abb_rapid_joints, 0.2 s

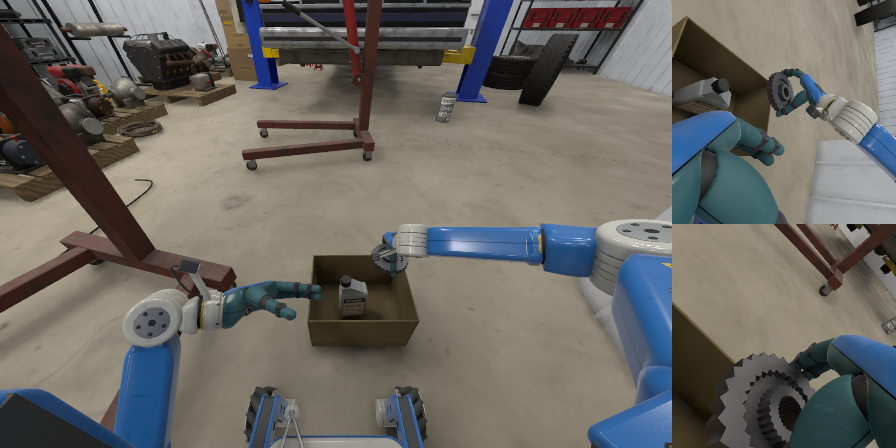R joints 67 58 -87 105 -144 59 -99, 598 -174 301, 2 -5 -100, 100 1 1, 96, tips 16 -15 122, 22 113 119, 4 112 122. L joints -10 11 5 142 79 -87 84, 341 57 499, -23 -97 12, -72 25 64, 96, tips 15 12 123, 21 -106 124, 4 -106 125. Torso joints 73. Base. Head 0 42. Camera 137 -1 870, 74 0 -67, 0 -100 0
T_ROB_R: MoveAbsJ [67.1,57.9,-86.8,105.3,-144.0,58.6,-98.7], vmax, fine, tool0;
T_ROB_R: g_MoveTo 96.0;
T_ROB_R: Set_thumb [15.7,-14.6,121.5];
T_ROB_R: Set_index [21.6,113.4,119.1];
T_ROB_R: Set_middle [4.4,112.1,122.4];
T_ROB_L: MoveAbsJ [-9.8,10.5,4.7,142.1,79.5,-87.3,83.7], vmax, fine, tool0;
T_ROB_L: g_MoveTo 96.0;
T_ROB_L: Set_thumb [15.1,12.0,123.1];
T_ROB_L: Set_index [21.2,-105.6,124.2];
T_ROB_L: Set_middle [4.1,-106.2,125.3];
Set_torso [72.9];
Set_base [0.0,0.0,0.0];
Set_head [0.0,42.0];

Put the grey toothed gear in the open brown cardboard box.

T_ROB_R: MoveAbsJ [64.7,55.9,-87.4,102.7,-147.6,56.9,-97.3], vmax, fine, tool0;
T_ROB_R: Set_thumb [15.0,22.5,124.5];
T_ROB_R: Set_index [19.7,86.4,125.3];
T_ROB_R: Set_middle [5.5,92.4,124.8];
T_ROB_L: MoveAbsJ [-10.0,10.5,4.7,142.2,79.6,-87.2,83.5], vmax, fine, tool0;
Set_base [0.2,0.1,0.0];
